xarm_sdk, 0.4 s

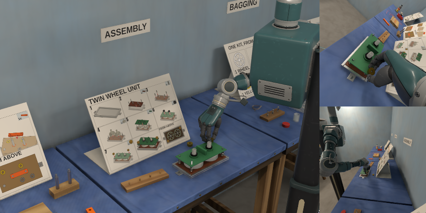R 321 -143 65, -1 0 -100, 27 96 0, 17, tips 15 30 124, 24 62 125, 6 63 125, -9 40 59, -21 40 54. Base. Camera -258 1300 980, 44 -78 -45, -87 -50 1
arm.set_servo_cartesian([321.3, -143.1, 64.8, -179.9, -0.3, 164.4])
arm.set_gripper_position(153)
arm.move_thumb(14.9, 30.4, 124.0)
arm.move_index(23.9, 62.4, 125.2)
arm.move_middle(5.9, 63.0, 125.3)
arm.move_ring(-9.4, 39.8, 59.1)
arm.move_little(-21.1, 39.6, 53.7)
base.move(0.0, 0.0, 0.0)

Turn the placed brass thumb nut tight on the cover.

arm.set_servo_cartesian([322.2, -141.7, 65.4, -180.3, 0.0, 115.8])
arm.set_gripper_position(24)
arm.move_thumb(15.9, 41.1, 121.1)
arm.move_index(23.3, 57.9, 123.9)
arm.move_middle(5.6, 57.4, 123.3)
arm.move_ring(-9.9, 41.2, 57.1)
arm.move_little(-20.8, 40.0, 52.3)
base.move(-0.1, 0.2, 0.0)
